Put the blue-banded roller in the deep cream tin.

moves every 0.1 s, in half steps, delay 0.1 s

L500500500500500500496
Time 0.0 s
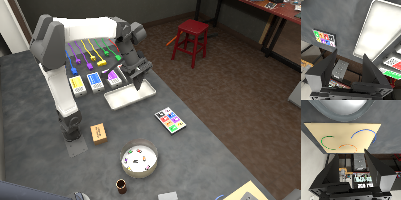C545 R552641272539589525433508574075 L479642412537592491455527585075

L515500492508502497500
L538498479517508492476
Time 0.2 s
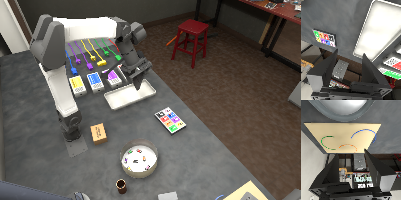C545 R552641272539589525433508574075 L479642412537592491455527585071

L560500462528512484500
L575502444535516477474
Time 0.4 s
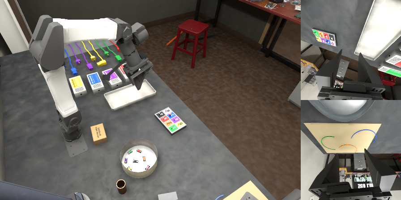C545 R552641272539589525433508574075 L483643411539592495458523588048

L576508437535514475500
L573512440531512474500
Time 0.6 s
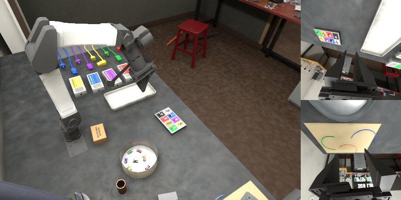C545 R552641272539589525433508574075 L492643404547588504465514593024

L565514445527512472500
L562516447525512473500
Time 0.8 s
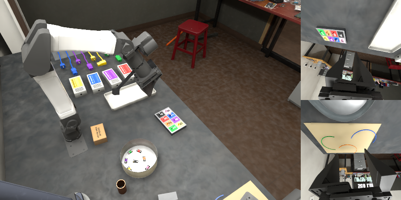C545 R552641272539589525433508574075 L498645400554584509469509595024

L562524447522512471500
L566538449520510469500
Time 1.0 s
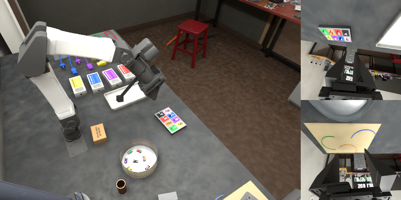C545 R552641272539589525433508574075 L502646397559580512472506596024

L561542456516510470500
L548538467511506476500
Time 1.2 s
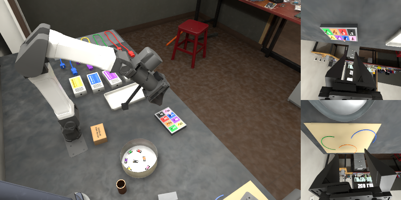C545 R552641272539589525433508574075 L508649393566573515476502597024

L532530482506504485500
L515524490
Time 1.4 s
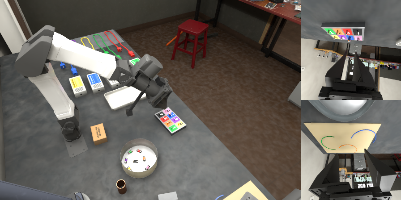C545 R552641272539589525433508574075 L512651390572567516478501598024

hold
hold
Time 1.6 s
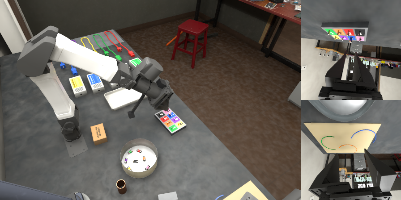C545 R552641272539589525433508574075 L514652390574566516479500598024

L499514496
L516522498
L530532500500500500500
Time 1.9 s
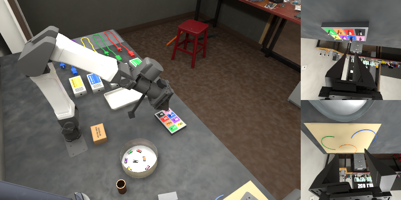C545 R552641272539589525433508574075 L514652390574566516479500598024

L532544500500500502500
L528544500
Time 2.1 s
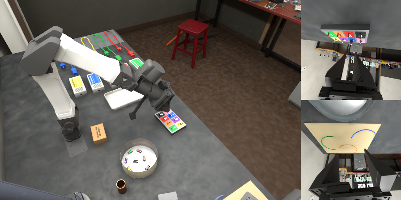C545 R552641272539589525433508574075 L515655390573567515479500598024

L522538499500498500500
L516532500
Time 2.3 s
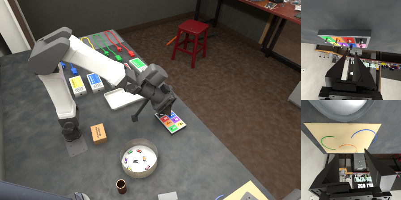C545 R552641272539589525433508574075 L517660390572568515479500598024

L510528499
L504524497
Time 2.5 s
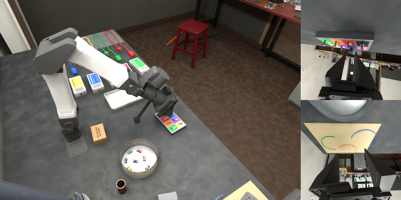C545 R552641272539589525433508574075 L519662390572567516479500598024

L499520496
hold
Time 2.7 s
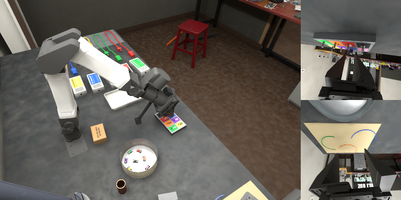C545 R552641272539589525433508574075 L520663390573567516479500598024

hold
hold
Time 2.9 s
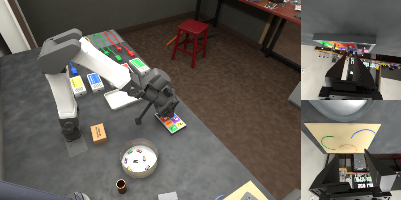C545 R552641272539589525433508574075 L520663390573567516479500598024

L496512497500500502476
hold
hold
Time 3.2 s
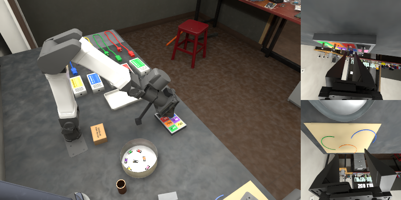C545 R552641272539589525433508574075 L520664390573567516479500598008

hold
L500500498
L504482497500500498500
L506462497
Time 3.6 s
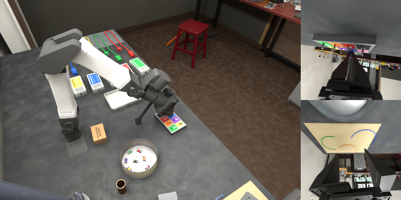C545 R552641272539589525433508574075 L520663390573567516479500598008

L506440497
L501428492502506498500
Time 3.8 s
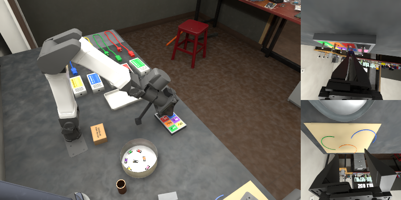C545 R552641272539589525433508574075 L520663390573567516479500598008

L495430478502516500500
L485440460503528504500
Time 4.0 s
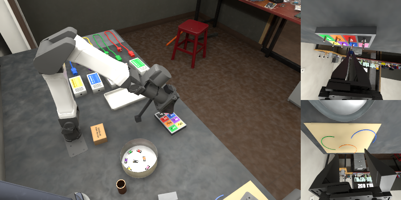C545 R552641272539589525433508574075 L520658390572567515479500598008

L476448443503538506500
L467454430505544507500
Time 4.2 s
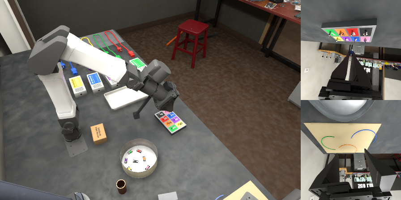C545 R552641272539589525433508574075 L518653387572568511486499599009

L459460421505546507500
L457464417505546507500
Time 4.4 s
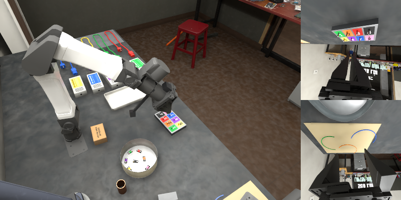C545 R552641272539589525433508574075 L515651382571570503498498600008

L456468415503546508500
L459472417503546508500
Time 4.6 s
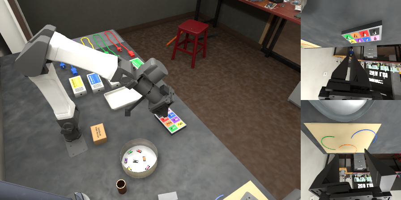C545 R552641272539589525433508574075 L511649375568573494511497599008

L457478417503546508500
L455482417503546508500
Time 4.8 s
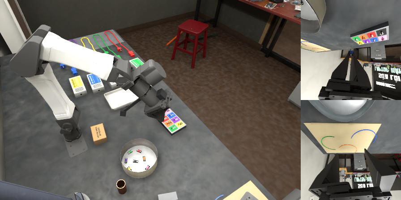C545 R552641272539589525433508574075 L508647368565575486524497597008

L453486415503546508500
L455490417503546508500
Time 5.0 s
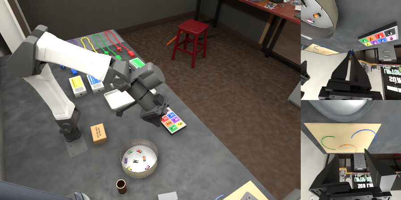C545 R552641272539589525433508574075 L504647361560577479537497593008

L455496419503546510500
L455502419504544512500
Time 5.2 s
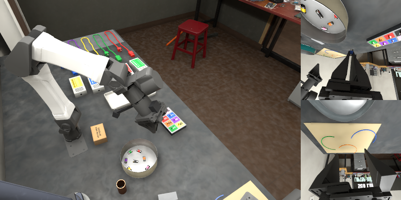C545 R552641272539589525433508574075 L500647354554579472549498587008

L453506419504540512500
L456510423501532508500
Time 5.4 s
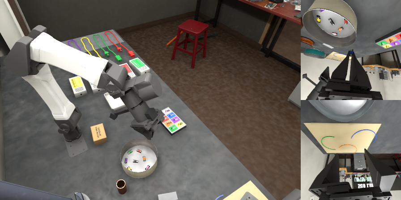C545 R552641272539589525433508574075 L496647347547582466560499580008

L461508433500518502500
L466510444
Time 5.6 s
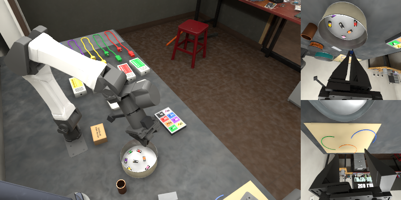C545 R552641272539589525433508574075 L492648341541583462568500574008

L468516458
L476512473
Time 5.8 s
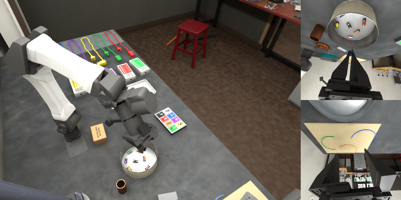C545 R552641272539589525433508574075 L490648335540583461570500571008

L488506485
hold
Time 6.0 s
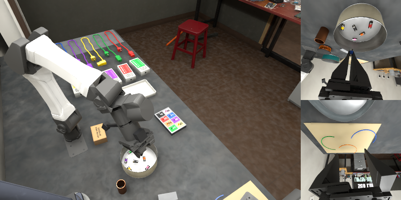C545 R552641272539589525433508574075 L487650333539583461570500571008

hold
hold
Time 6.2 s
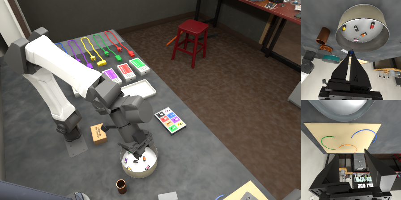C545 R552641272539589525433508574075 L487650332539583461570500571008

L497522494500500500500
L497548490500498502500
L497568490
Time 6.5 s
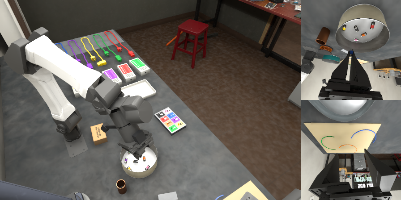C545 R552641272539589525433508574075 L487651332539583461570500571008

L499574492
L499568496502500502500
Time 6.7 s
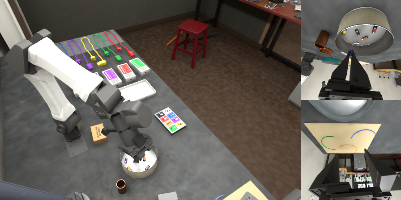C545 R552641272539589525433508574075 L487656331539583461570501571008

L498558498
L498544498
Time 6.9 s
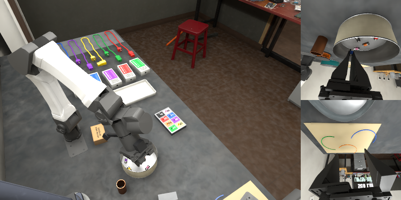C545 R552641272539589525433508574075 L487661330539584461570501571008

L496532499
hold
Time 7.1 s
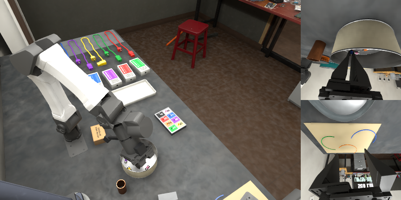C545 R552641272539589525433508574075 L487665330539584461570501571008

L496514501
hold
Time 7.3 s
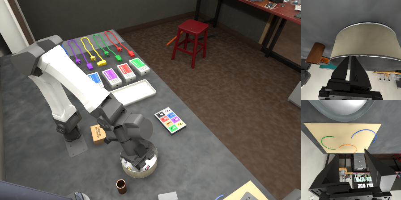C545 R552641272539589525433508574075 L487666330539584461570501571008

hold
L500500500500500500500
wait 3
L500500500500500500511
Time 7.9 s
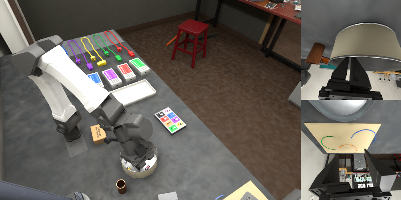C545 R552641272539589525433508574075 L487666330539583461570501571008

hold
hold
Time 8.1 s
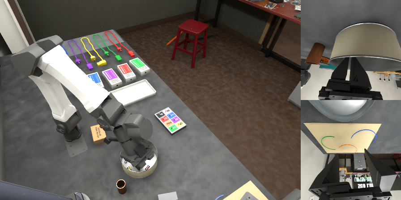C545 R552641272539589525433508574075 L487666330539583461570501571018

hold
L500494500
L500474498
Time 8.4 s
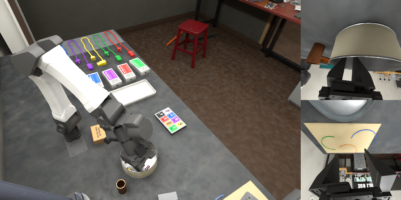C545 R552641272539589525433508574075 L487666330539583461570501571019

L496448499500500498500
L496414501
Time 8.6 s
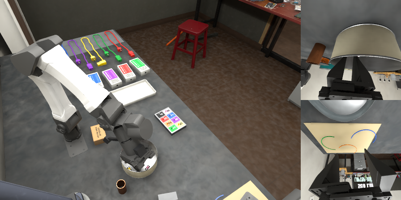C545 R552641272539589525433508574075 L486665331538584461570501571019

L491394505495502491526
L478390517486502484500
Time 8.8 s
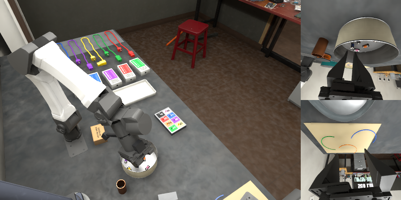C545 R552641272539589525433508574075 L486658331539584461570501571019

L465400527481502480540
L460414536477500477533
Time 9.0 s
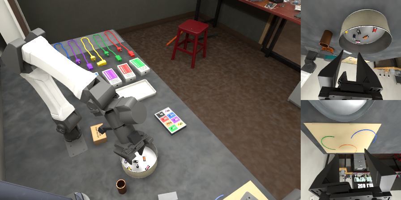C545 R552641272539589525433508574075 L484649332542580458571500571053

L460440536481500480500
L467474527489500489500
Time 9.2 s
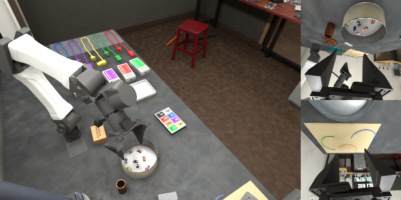C545 R552641272539589525433508574075 L482641335549573452570499571075

hold
hold
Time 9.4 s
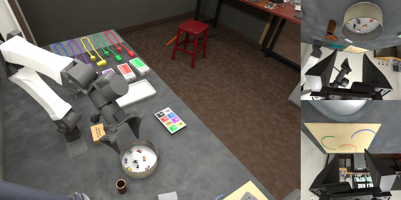C545 R552641272539589525433508574075 L480638337552569450570499571075

L491506505
hold
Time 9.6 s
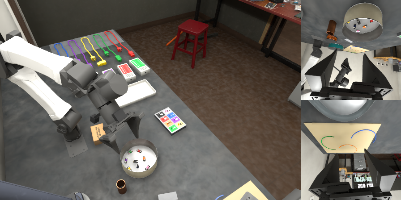C545 R552641272539589525433508574075 L479638337552569450570499571075

hold
hold
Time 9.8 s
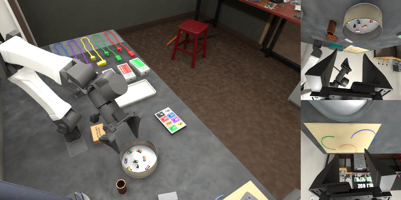C545 R552641272539589525433508574075 L479638337552569450570499571075

hold
hold
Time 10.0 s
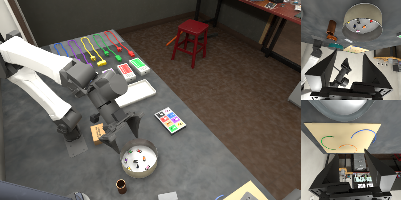C545 R552641272539589525433508574075 L479638337552569450570499571075

hold
hold
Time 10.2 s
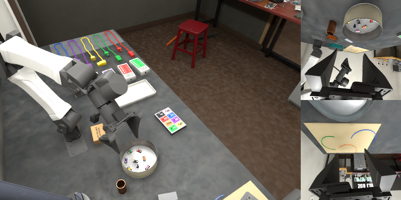C545 R552641272539589525433508574075 L479638337552569450570499571075

hold
hold
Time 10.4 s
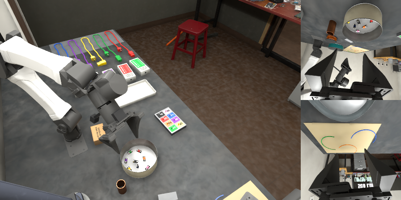C545 R552641272539589525433508574075 L479638337552569450570499571075

done
